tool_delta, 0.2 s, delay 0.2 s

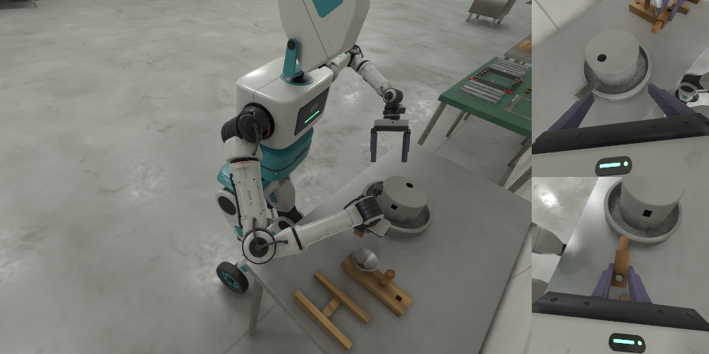R 404 750 560, 34 84 42, 78 0 -63, 31. L 580 696 873, 5 79 -61, -100 0 -9, 128. Base. Camera 1599, 6 69 72, 100 -8 0

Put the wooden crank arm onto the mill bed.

R557542514496501505469 L500500500500500500500 B500500500
